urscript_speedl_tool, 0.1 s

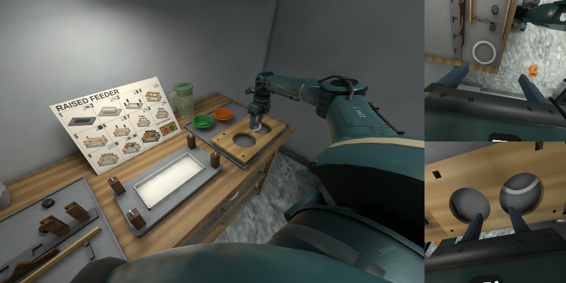R 213 442 622, 1 100 -1, 72 0 70, 56. L -460 257 -135, 0 100 1, 69 1 -72, 110. Base. Head -34 42. Camera 538, 0 67 74, 100 0 0

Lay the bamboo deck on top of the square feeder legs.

speedl(in_tool([0.017, -0.004, 0.116, -0.03, 0.03, 0.02]), a=5) # right
rq_move(125) # right
speedl(in_tool([0.000, 0.000, 0.000, 0.00, 0.00, 0.00]), a=5) # left
rq_move(0) # left
set_base([0.000, 0.000, 0.00])
set_head([0.00, 0.00])
